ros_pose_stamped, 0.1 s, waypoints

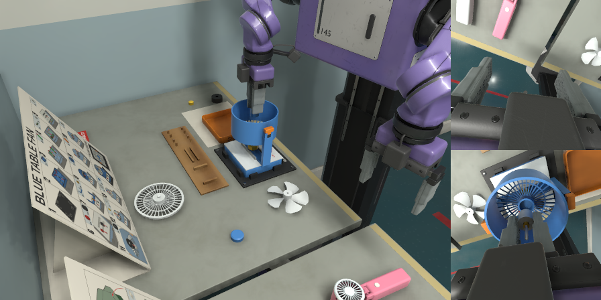R 371 -66 182, 0 0 -100, -37 -93 0, 23. L 409 334 207, 0 0 -100, 0 -100 0, 94. Base. Camera 945 518 668, -50 -61 -61, -77 63 0
right_pose: {position: {x: 0.3711, y: -0.0657, z: 0.1821}, orientation: {x: 0.982, y: -0.187, z: -0.001, w: 0.002}}
right_gripper: {position: 0.0227}
left_pose: {position: {x: 0.4092, y: 0.3343, z: 0.2072}, orientation: {x: -1.000, y: -0.002, z: 0.001, w: 0.000}}
left_gripper: {position: 0.0940}
base: {forward: 0.0000, left: 0.0000, turn_left: 0.000}

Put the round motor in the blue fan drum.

right_pose: {position: {x: 0.3691, y: -0.0666, z: 0.1549}, orientation: {x: 0.981, y: -0.192, z: 0.000, w: -0.001}}
right_gripper: {position: 0.0000}
left_pose: {position: {x: 0.4105, y: 0.3341, z: 0.2074}, orientation: {x: -1.000, y: 0.002, z: 0.001, w: 0.001}}
base: {forward: 0.0003, left: 0.0000, turn_left: 0.000}
